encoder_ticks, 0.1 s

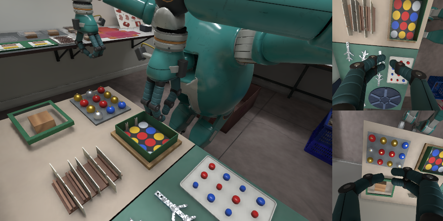R joints 116 75 -74 114 108 -92 -48, 446 -192 239, 0 0 -100, -41 91 0, 13, tips 0 -15 130, 12 15 130, -12 15 130. L joints 119 86 -78 119 -70 91 -108, 426 245 246, 0 0 -100, -98 -21 0, 8, tips 0 13 145, 12 -12 147, -12 -12 147. Torso joints 416. Base. Camera 634 494 478, -54 -61 -58, -79 61 10
3370,2900,1202,3346,3271,996,1497,13,0,-15,130,12,15,130,-12,15,130,3399,3022,1159,3401,1249,3082,818,8,0,13,145,12,-12,147,-12,-12,147,416,0,0,2048

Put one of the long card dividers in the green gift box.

3370,2905,1203,3353,3272,997,1499,13,0,-15,130,12,15,130,-12,15,130,3402,3024,1161,3408,1250,3082,824,8,0,13,145,12,-12,146,-12,-12,146,416,16,11,2030
